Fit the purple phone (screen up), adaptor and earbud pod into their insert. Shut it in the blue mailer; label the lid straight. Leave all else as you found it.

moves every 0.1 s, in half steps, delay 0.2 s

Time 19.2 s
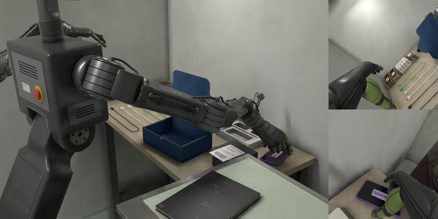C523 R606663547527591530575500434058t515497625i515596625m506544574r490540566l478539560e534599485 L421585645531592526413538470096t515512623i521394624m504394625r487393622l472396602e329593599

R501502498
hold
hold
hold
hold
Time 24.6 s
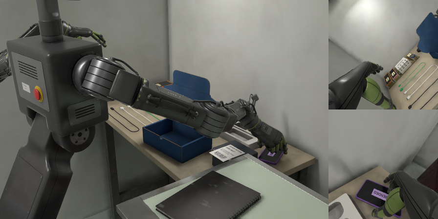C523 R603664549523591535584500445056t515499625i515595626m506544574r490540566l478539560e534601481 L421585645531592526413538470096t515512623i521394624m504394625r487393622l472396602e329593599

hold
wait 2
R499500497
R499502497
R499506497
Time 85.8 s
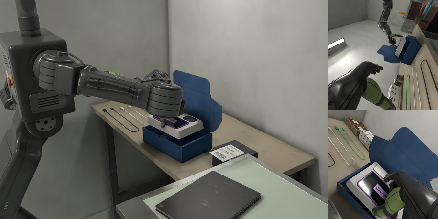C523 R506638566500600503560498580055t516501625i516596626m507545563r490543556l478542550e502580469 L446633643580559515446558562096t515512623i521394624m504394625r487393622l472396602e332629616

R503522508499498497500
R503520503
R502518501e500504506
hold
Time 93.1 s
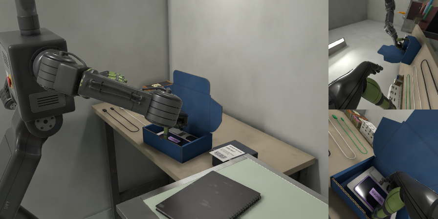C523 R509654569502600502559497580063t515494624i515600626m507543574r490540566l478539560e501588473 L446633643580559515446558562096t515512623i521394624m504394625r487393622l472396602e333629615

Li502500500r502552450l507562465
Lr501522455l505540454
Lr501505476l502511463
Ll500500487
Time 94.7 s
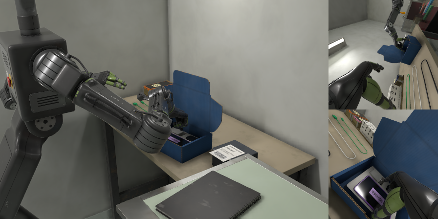C523 R509654569502600502559497580063t515494624i515600626m507543575r490540566l478539560e492606471 L446633643580559515446558562096t515512623i524395624m506394625r490460566l479461559e333629615

R499498497
hold
R499494497t500507500i500495500 L499494497t500494501i500509501m500507500
R499476497499500502500t500512500i500490500 L502476496t500488501i500515501m500512500
R501456498498500504500i500490500 L504458495497500497500t500488501i500514501m500512500
R504440495497496507500t500510499i500491499 L512442492492498493500t500487500i500511500m500512500
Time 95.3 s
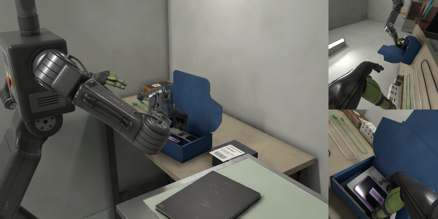C523 R509653569501600502559498580057t515497625i515596626m507543575r490540566l478539560e492607471 L446632643580559515446558562096t515509624i524400625m506397625r490460566l479461559e333629615

R507430492496488509500t500511500i500490500 L521434487487496490500t500488500i500511500m500512500
R510428487497472507500t500512500i500490500 L528434483482496486500t500487500i500511500m500512500
R515428480500458504500t500511500i500488500 L536436480479496483500t500487500i500511500m500512500
R519434475506450502500t500504500i500495500m500500499 L540440475477494482500t500488500i500505500m500512500e530512506
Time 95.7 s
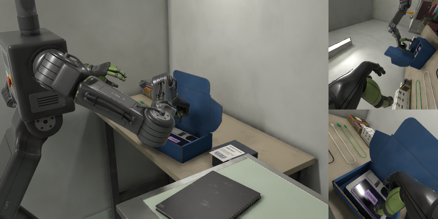C523 R510642568497600500556502583040t515509624i515585625m507543575r490540566l478539560e495601471 L449621641582556512448563557068t515495624i524414626m506411625r490460566l479461559e334628619

R521438474509446499500t501515497i502484497m500500497r500501498l501501498 L541444474475494481500t500496500i500505500m500505500e533514505
R521444474513446495500t500502500i500498500m499500500r500501500l501500500 L544448472477496482500t500498500i500503500m500504500
R521448476518446492500t500508499i501489498m500500499r500500499l500500499 L548450472479496483500t500501500i500502500
R522452479522448489500t499495501i499505501m500500502r500500501l500500501 L549450470483496484500t500492499i500504499m500505499r500500499l500500499
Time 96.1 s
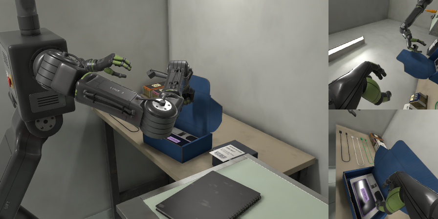C523 R515627563496600502519499598018t516524624i516570625m507543573r490540565l479539559e497592466 L459607636589546506456580541042t515482624i524424626m506425625r490460566l479461559e340630620

R524456479521452485500 L549454470487496488500t499500500i500501500m500501500r500499500l501500500
R525460480522454483500r500500501 L551456469493498495500t500492499i500505499m500504499r500500499l500500499
R525464480524454479500 L553456470500500500500t500501500i500499500m501499500r500500501l500500501
R527468481523454475500 L555458471509504504500t500501500
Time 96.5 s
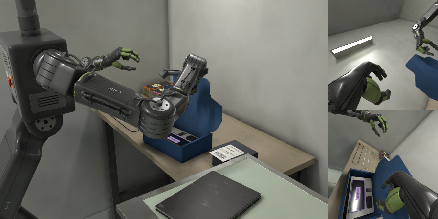C523 R520617559502599517481484597021t515522624i515572625m506543574r490540566l479539559e497590462 L470597630592538504463588530036t515479624i524427625m506428625r490460566l479461559e350633624

R531472482524456473500 L555462471519508508500
R534478486522458472500 L552468474533516509500
R536482487521460470500 L546476478543524511500e567444573
R538486487522460468500 L541486484547526513500r500500499
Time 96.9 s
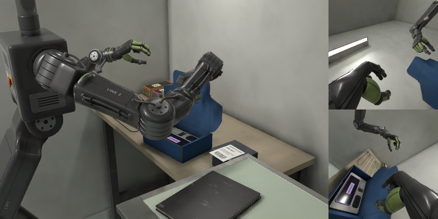C523 R527610556510593537447474580022t515521624i515573625m506543575r490540566l479539559e496591462 L483589623591541503461583540037t515479624i524427625m507427625r490460567l478461560e367632630

R541492489523460466500 L538494485546528514500
R545498490521460465500 L533506488546528514500
R549504492519460464500 L529516488546530514500
R553508491516460466500 L522526488544530514500
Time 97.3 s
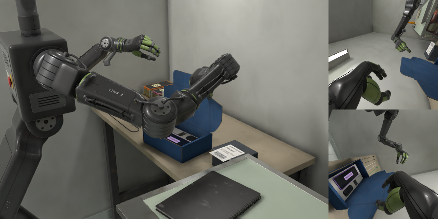C523 R537608554517581556420478556022t515521624i515573625m506543575r490540566l479539559e498592467 L492587620587550502465559573038t515480624i524427625m507427625r490460566l478461560e381620645

R555512492514462467500 L517530485544530514500
R547516496509466473500 L510536487543530516500
R536516495506474481500 L505542489541530517500
R518508499 L501554492537526515500
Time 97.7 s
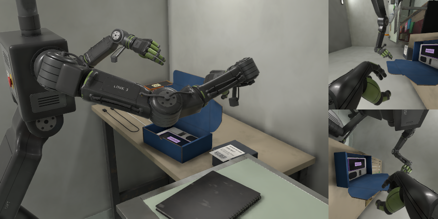C523 R548609553517570569405492531022t515521624i515573625m506543575r490540566l479539559e502589478 L497593617582557501477531592038t515480624i524427625m507427625r490460566l478461560e392610650

L500560496530520512500
R496498498499500497500 L497554497519512508500
L497542497
R496498498500500500500 L498522499
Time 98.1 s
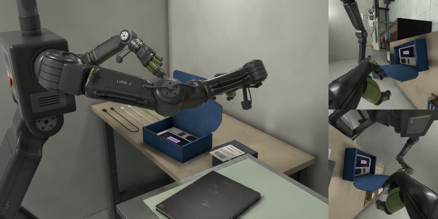C523 R553611553514567573402499520022t515521624i515573625m506543575r490540566l479539559e504585487 L498605616575566503494503600038t515480624i524427625m507427625r490460566l478461560e398606651

hold
hold
hold
L496498498
hold
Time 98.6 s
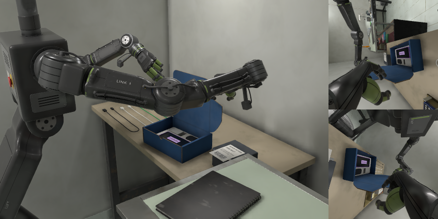C523 R553612553514567573402500520022t515521624i515573625m506543575r490540566l479539559e504585487 L498611616575566503496500600038t515480624i524427625m507427625r490460566l478461560e397607650

R496496500
hold
R496496500
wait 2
R493514501500498500500 L502510496
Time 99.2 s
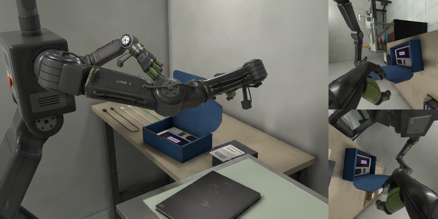C523 R553611553514567573402500520022t515521624i515573625m506543575r490540566l479539559e504585486 L498611616575566503496500600038t515480624i524427625m507427625r490460566l478461560e397607650

R490530503503496499500t501505500i500496500 L507524494500502500500
R490538504503494499500 L510532491500504500500
R491538507503494499500t500505500i500495500 L510532491501504498500t500496500i500504500m500504500
R491538507503496499500t500504500i500495500 L507532494
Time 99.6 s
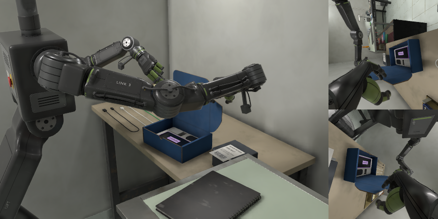C523 R552616554513566574402500518020t515523624i515571625m506543575r490540566l479539559e503587487 L499615615574567503497500600038t515480624i524427625m507427625r490460566l478461560e398608649

R491532505503500499500t500503500i500495500 L504532495t500496500i500504500m500504500
R494516504t500503500i500495500 L502530494500500496500t500496500i500504500m500504500
Rt500504500i500495500 L502526496i500504500m500504500
Ri500495500 L499516497t500497500i500504500m500504500
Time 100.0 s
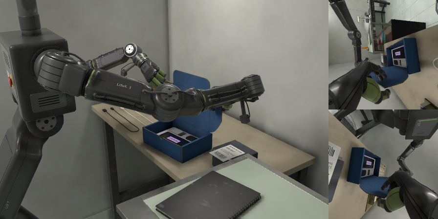C523 R551624555512565575401500516012t515527624i515566625m507543575r490540566l479539559e502590488 L501622614575566502498500600030t515476624i524431625m507431625r490460566l478461560e398611647

Rt499504500i500495500 L498504499t500497500i500504500m500504500
Rt500499500i501495500 Lt500496500i500504500m500499500
Ri501495500 Lt500501500i500504500
Ri500495500 Li500504500
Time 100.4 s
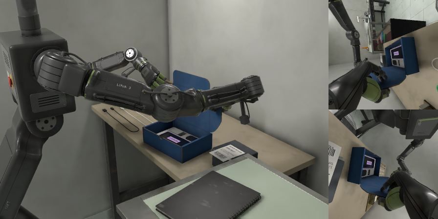C523 R551624555512565575401500516006t515530624i516560626m507543575r490540566l479539559e502590489 L502625613576565502498500600022t515473624i524436625m507435625r490460566l478461560e397614645

R494498498500502500500i500495500 Li500504500
R485498494503512499500t500501500e490520455 Li500504500
R475498488503524499500t501511497i502491496m500500498r500500499l500500499e478536417 L496498498500498500500i500505500
R469498485503530499500t502522493i503484492m500500497r500500497l500500497e468538409 L488498487501488498500i500505500
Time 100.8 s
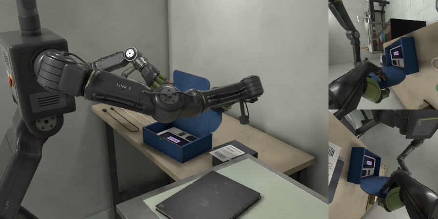C523 R551624555512565575401500516006t515528624i516555626m506543575r490540566l479539559e502591488 L502625613576565502498500600022t515474624i524440625m507433625r490460566l478461560e397614645

R468496489503534499500t503529489i505477487m500500497l501500497 L483498478502476496500i500505500
R471496497503536499500m500500497r500500497 L483498474502470496500i500505500
R473496502503536499500t503524491i504477488m500500497r500500497l501501498 L485498472499466497500t501493499i499502499m499502500
R472496504501536498500i505477488m500500497l501500498 L489496474498466499500t502482496i498505497m499507498r500499498l501500498
